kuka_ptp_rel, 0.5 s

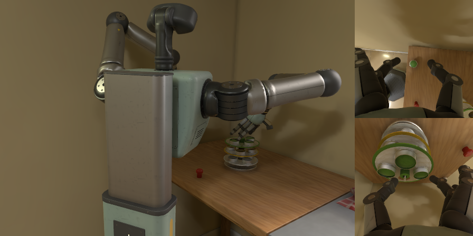R joints 106 54 -107 103 -54 17 -13, 585 -185 191, 19 47 -86, -93 38 0, 69, tips 0 -44 145, 23 93 136, 0 42 146, -23 92 138. L joints 148 21 -138 122 -73 18 -40, 497 276 300, 24 44 -87, 87 -49 0, 59, tips 0 40 145, 23 -101 131, 0 -38 147, -23 -102 129. Torso joints 718. Base. Camera -836 -468 582, 88 41 -22, 42 -91 1

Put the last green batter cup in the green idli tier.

R: PTP_REL {A1 -3.32, A2 -9.81, A3 2.72, A4 6.87, A5 2.82, A6 -10.31, A7 14.68}
R: GRIP(75.6)
R: SET_index({index_x 0.0, index_y 3.2, index_z -1.8})
R: SET_ring({ring_x 0.0, ring_y 4.7, ring_z -4.1})
L: PTP_REL {A1 -0.15, A2 -0.03, A3 -0.03, A4 0.07, A5 0.07, A6 -0.16, A7 0.15}
L: GRIP(59.7)
SET_torso({t1 1.4})
